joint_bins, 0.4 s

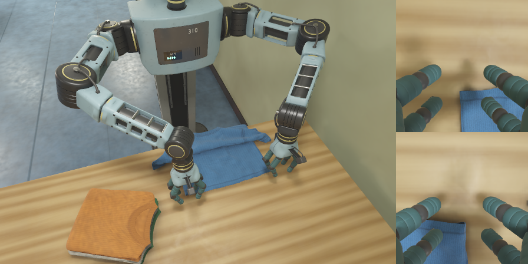R joints 99 27 -114 86 -93 63 -30, 574 -115 874, 26 0 -97, 0 -100 0, 39, tips 19 -28 131, 19 28 131, -19 28 131, -19 -29 131. L joints 99 43 -112 89 -95 63 -41, 578 219 874, 26 0 -97, 1 -100 0, 40, tips 19 28 131, 19 -28 131, -19 -29 131, -19 28 131. Torso joints 661. Base. Camera 839 -173 1567, -57 19 -80, 30 95 1

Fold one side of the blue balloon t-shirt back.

120 131 121 139 114 118 142 90 128 128 128 128 128 128 128 128 128 128 128 128 123 132 117 139 116 115 141 91 128 128 128 128 128 128 128 128 128 128 128 128 128 128 128 128
